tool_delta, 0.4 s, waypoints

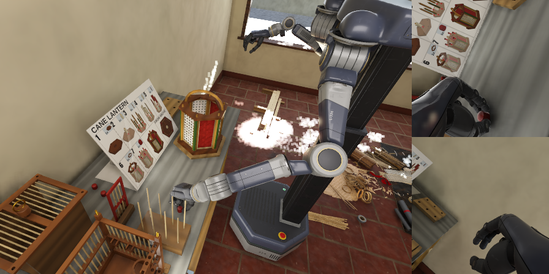R 283 399 1263, -36 93 4, -93 -36 9, 19, tips 15 30 124, 24 64 126, 7 64 125, -10 40 66, -22 39 59. L -29 717 432, -20 96 -19, 71 1 -70, 13, tips 15 -30 124, 24 -55 126, 7 -62 125, -10 -41 66, -21 -39 59. Base. Camera 735, 6 65 76, 100 -9 0

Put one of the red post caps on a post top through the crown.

R501500500500500500501t500500500i500500500m500500500r500500499l500500500 L500502501499500500487t501487497i499503498m500506498r500500497l500500497 B500500500
